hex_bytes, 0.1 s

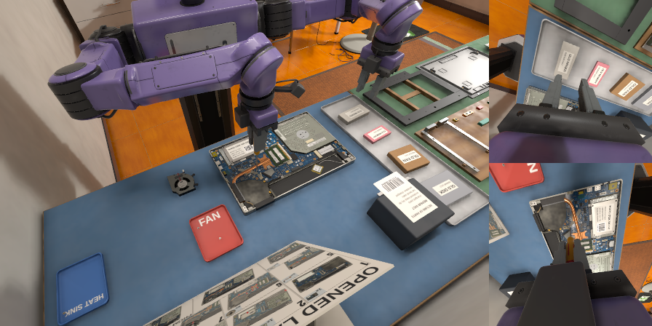R 11 449 419, 0 100 0, -44 0 90, 16. L 345 468 636, 0 100 0, 64 0 -77, 34. Base. Camera 1390, -3 78 62, 100 4 0

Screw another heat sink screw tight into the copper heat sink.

800800800800800800FEE800800800800800800A2D800800800
